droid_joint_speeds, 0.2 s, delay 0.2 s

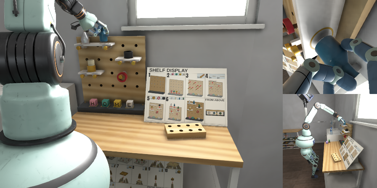R joints -18 25 87 123 -43 -95, 663 73 437, 63 -37 -68, 59 -35 73, 42, tips 0 29 102, 27 13 149, -26 12 149. Torso joints 301. Base. Camera -424 -311 502, 93 15 -33, 15 -99 -2

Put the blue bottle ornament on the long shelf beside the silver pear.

[0.00, 0.02, -0.02, 0.00, 0.00, 0.00, 0.81, 0.000, 0.000, 0.000, 0.000, 0.000, 0.000, 0.000, 0.000, 0.000, 0.000, 0.000, 0.000, 0.00]
